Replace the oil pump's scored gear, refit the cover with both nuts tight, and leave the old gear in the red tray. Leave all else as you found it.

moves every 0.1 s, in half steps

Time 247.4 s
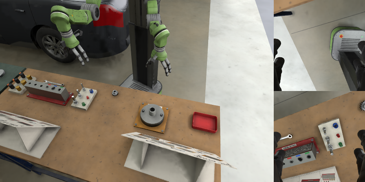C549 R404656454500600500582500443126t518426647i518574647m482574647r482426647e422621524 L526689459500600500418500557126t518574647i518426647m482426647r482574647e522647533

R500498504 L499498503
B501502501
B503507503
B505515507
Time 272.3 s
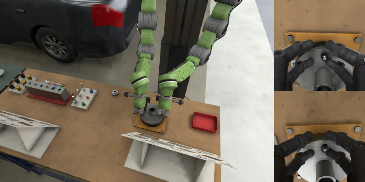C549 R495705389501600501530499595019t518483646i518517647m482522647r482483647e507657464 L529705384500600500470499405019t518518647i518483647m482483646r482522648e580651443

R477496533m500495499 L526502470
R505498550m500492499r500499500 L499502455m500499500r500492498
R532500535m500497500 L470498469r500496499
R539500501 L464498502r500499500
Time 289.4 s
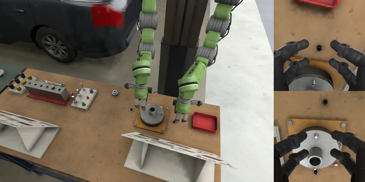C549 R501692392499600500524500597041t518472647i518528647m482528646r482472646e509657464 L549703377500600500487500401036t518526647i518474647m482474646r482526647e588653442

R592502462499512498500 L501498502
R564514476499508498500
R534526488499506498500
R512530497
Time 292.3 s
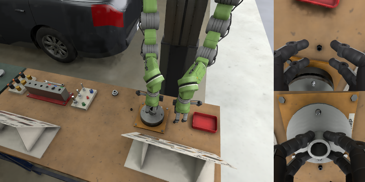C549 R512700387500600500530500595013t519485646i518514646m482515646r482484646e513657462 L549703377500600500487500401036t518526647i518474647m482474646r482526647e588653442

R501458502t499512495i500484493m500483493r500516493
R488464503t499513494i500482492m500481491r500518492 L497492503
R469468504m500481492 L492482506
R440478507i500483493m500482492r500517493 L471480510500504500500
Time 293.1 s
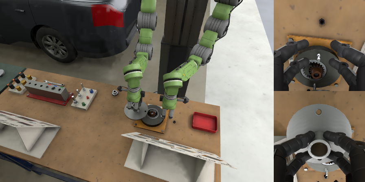C549 R486693389501600500530500595013t519486646i518514646m482515646r482484645e505654460 L530700382500600500478500403036t518526647i518474647m482474646r482526647e580649440

R393494509 L410498528500514500500
R396498510 L431504522498512501500
R398506510499498503500 L460514514499508503500
R415528509 L484522509
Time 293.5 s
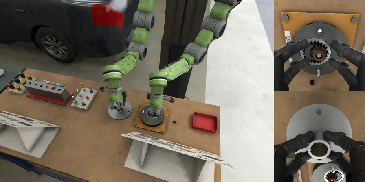C549 R464695390501600500529500596013t519486646i518514646m482515646r482484645e495652459 L517702385501600500471500404036t518526647i518474647m482474646r482526647e572646439

R447556507 L497522503
R476566504 L503524503
R494556502 L504522500
R503536501 L505516502
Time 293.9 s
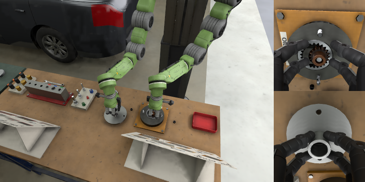C549 R458708391501600501529499596013t519486646i518514646m482515646r482484645e492652460 L516707385500600500471500404036t518526647i518474647m482474646r482526647e572647440

R506526504
R505514502 L503500503
R505504502
hold
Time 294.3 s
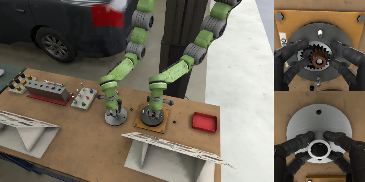C549 R458711391500600500529500596012t519486646i518514646m482515646r482484645e493652460 L517708385500600500471500404036t518526647i518474647m482474646r482526647e572647440

Rm501481492r501518493
L503498501
hold
hold
L504498500
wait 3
Lm500507501r500492501
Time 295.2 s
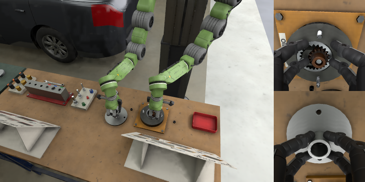C549 R458711391500600500529500596012t519486646i518514646m482515646r482484646e493653461 L517708385500600500471500404036t518526647i518474647m482474646r482526647e572647440

Lm500509500r500491500
Lm500509500r500490500
Lm500511499r500489498
Lm500511499r500489498
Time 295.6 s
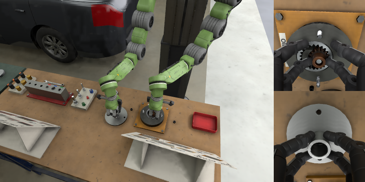C549 R458711391500600500529500596012t519486646i518514646m482515646r482484646e493653460 L517708385500600500471500404036t518526647i518474647m482481648r482519648e572647440

Lm500512498r500489498
Lr500489497
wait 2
R503500501t500506498i501491497m501490497r501509497 L503486503
Rt500499500i500499500m500499500r500501500 L503472503
R503498501i500501500m500501500r500499500 L503464501
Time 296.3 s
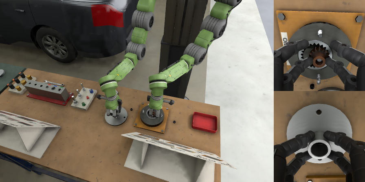C549 R459711391500600500529500596014t519485646i518515646m482516646r482484646e493652460 L517705385500600500471500404036t518526647i518474647m482481649r482519648e572647440

R503496501t500498500i500501500m500501500r500498500 L504462500
R503486501t500498500i500502500m500502500r500498500 L516458498
R503474501t500498500i500502500m500502500r500498500 L533456495
R503466501t499492500i500509500m500508500r500492500 L566470492
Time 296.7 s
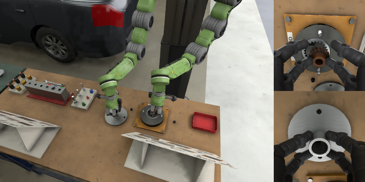C549 R458709391500600500529500596020t519482646i518518646m482519646r482481646e493652460 L520697385500600500471500404036t518526647i518474647m482481649r482519648e574646440

R502464506i500510500m500509500r500493500 L595486489
R501462517i500508500 L611498487
R497460534t500497500i500503500m500503500 L612498484e551526509
R488474565 L612500484
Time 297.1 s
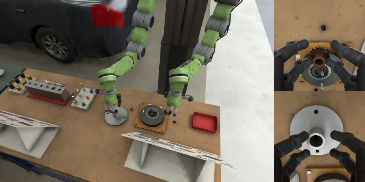C549 R458701394500600499529501596036t518475646i518527646m482527646r482474646e493653462 L541695382499600500471500404036t518526647i518474647m482481649r482519648e585651443

R482490592i500499500m500499500 L611500485
R479498606 L609498486
R478500611 L609498486
R478500611 L611498485
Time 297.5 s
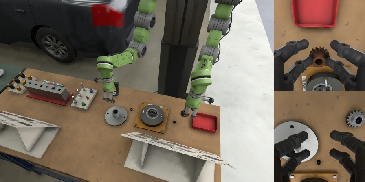C549 R454699414500600499529501596036t518474646i518526646m482526646r482474646e495660476 L564695378499600500470500404036t518526647i518474647m482481649r482519648e595654446

R481504607 L608502484
R483516596 L600510485
R485530580 L586520488
R490536549 L553528493
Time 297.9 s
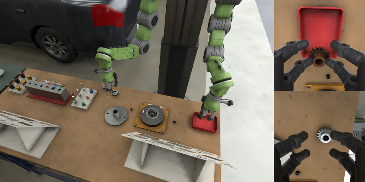C549 R450702434500600499529501596036t518474646i518526646m482526646r482474646e500664488 L584698375499600500470500404036t518526647i518474647m482481649r482519648e602656447

R496534521 L523530497
R498522505 L504518500
hold
L499498503
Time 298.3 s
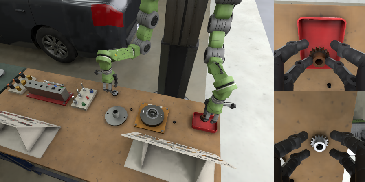C549 R449707436500600500529500596036t518474646i518526646m482526646r482474646e501665490 L587702374500600500471500404036t518526647i518474647m482481649r482519648e603657448

hold
hold
hold
R503498501
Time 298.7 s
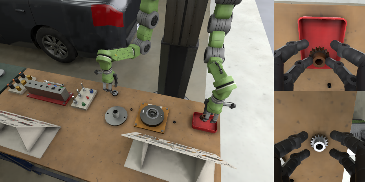C549 R449707436500600500529500596036t518474646i518526646m482526646r482474646e501665490 L587702374500600500471500404036t518526647i518474647m482481649r482519648e603657448

hold
L499498503
hold
hold
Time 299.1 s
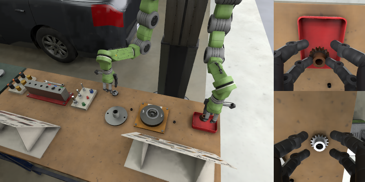C549 R449707436500600500529500596036t518474646i518526646m482526646r482474646e501665490 L587702374500600500471500404036t518526647i518474647m482481649r482519648e603657448

hold
R502512504 L502512499
R502524504500502500500 L503528497
R503528501 L502536495
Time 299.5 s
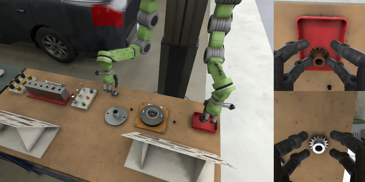C549 R449710437500600500529500596036t518474646i518526646m482526646r482474646e502665491 L587705374500600500471500404036t518526647i518474647m482481649r482519648e603658448

R502524499 L502534495
L502528499
R502504504 L501522502
L501512502
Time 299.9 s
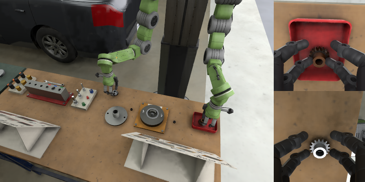C549 R450713436500600500530500595036t518474646i518526646m482526646r482474646e502665491 L587712373500600500471500404036t518526647i518474647m482481649r482519648e603659448

hold
hold
hold
hold
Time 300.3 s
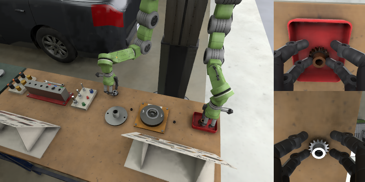C549 R450713437500600500530500595036t518474646i518526646m482526646r482474646e502665491 L587712373500600500471500404036t518526647i518474647m482481649r482519648e603659448

hold
Rm500493501r500507501
Rm500491500r500508500
Rm500491500r500509500
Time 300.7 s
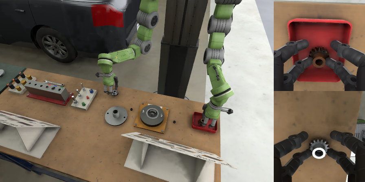C549 R450713436500600500530500595036t518474646i518526646m482520647r482479647e502665491 L587712373500600500471500404036t518526647i518474647m482481649r482519648e603659448

Rm500489499r500510499
Rm500490498
Rm500489498r500510499
Rm500489497r500511498
hold
Rm500489497
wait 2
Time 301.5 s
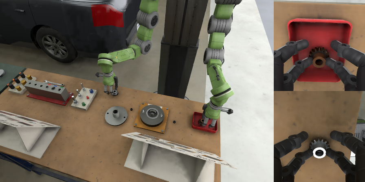C549 R450713436500600500530500595036t518474646i518526646m482518648r482481648e502665491 L587712373500600500471500404036t518526647i518474647m482481649r482519648e603659448

R501490502 Lt500494500i500505500m500506498r500496498
R501478502
R500458500 Lt500494500i500505500
R502442499 L501498502i500504500m500500498r500500499
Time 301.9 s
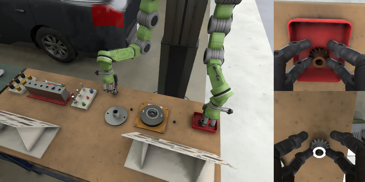C549 R450707436500600500530500595036t518474646i518526646m482518648r482481649e502665491 L587712373500600500471500404024t518519647i518479647m482481648r482520648e603659448

R511440491 L501492502
R522450485 L501484502m500500497r500499498
R527456480 L503480501
R533462476 L496478502
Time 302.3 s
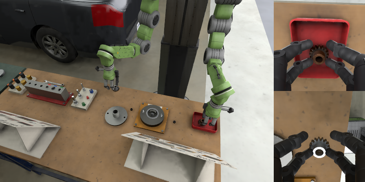C549 R454697433500600500530500595036t518474646i518526646m482518648r482481649e501663488 L587709373500600500471500404022t518519647i518481647m482481645r482519646e603659448

R556476457500502500500e510474487 L480472504500498500500m500500501
R577490440e515478483 L456470507500494500500r500500501
R587496432499504498500e515482479 L424482510500490500500
R587498432e513484473 L399494511500488500500
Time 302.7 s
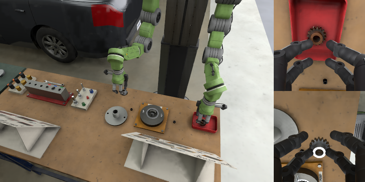C549 R470695420500600500532500595036t518474646i518526646m482518648r482481649e503658485 L575705374500600500476500403022t518519647i518481647m482481647r482519647e600657447

R584498431e514482471 L388498511500486500500
R586498430497502499500e513486464 L388502511500486500500
R587498432497504499500 L399510513501486502500
R587498432 L418520512501490502500
